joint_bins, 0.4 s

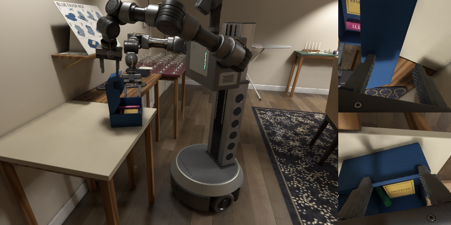R joints 95 29 -95 109 -59 1 97, 517 -68 839, 12 44 -89, -97 26 0, 70. L joints 118 4 -109 58 -70 42 46, 636 30 1014, 5 -33 -94, 96 -26 14, 57. Torso joints 591. Base. Camera 709 1022 1242, -33 -84 -43, -93 36 1

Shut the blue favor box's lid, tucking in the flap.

128 129 128 128 128 128 127 163 128 127 127 127 128 129 128 133 128 128 128 128
